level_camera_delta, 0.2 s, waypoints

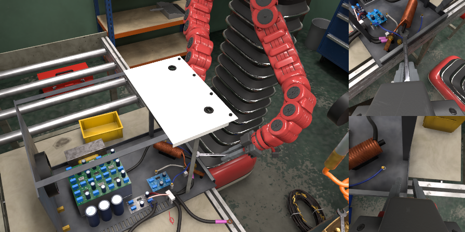R 19 859 787, -37 91 -20, -48 -1 88, 26. L 231 832 614, -63 77 10, 10 -4 99, 9. Camera 916, 4 72 69, 100 -6 0

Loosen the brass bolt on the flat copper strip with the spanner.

R494514498500499500500 L500500500500500500491
